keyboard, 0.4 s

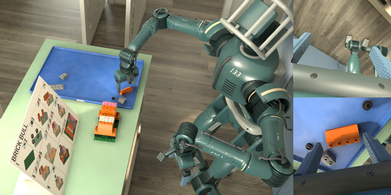R -6 1290 1247, 0 100 2, 83 -1 55, 75. L 196 1115 683, 0 100 0, -29 0 96, 110. Base. Camera 1335, 6 74 68, 100 -8 0

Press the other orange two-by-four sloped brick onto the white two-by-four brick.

R> f12 w1
